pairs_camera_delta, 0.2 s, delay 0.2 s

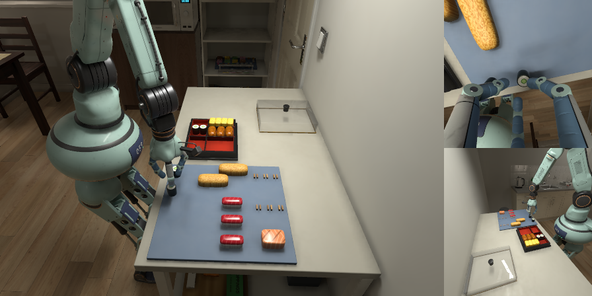R -152 83 815, 0 78 62, -72 43 -54, 36, tips 0 -26 147, 22 13 147, -22 13 147. Base. Camera 641, 0 -79 -62

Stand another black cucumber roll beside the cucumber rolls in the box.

position x=-1 y=+11 z=-6 rotation rx=-0.4 ry=+0.3 rz=+0.3 grip=+1 thumb thumb_x=+0 thumb_y=+0 thumb_z=+0 index index_x=+0 index_y=+0 index_z=+0 middle middle_x=+1 middle_y=-1 middle_z=+0 | base forward=+0 left=+0 turn_left=+0.0
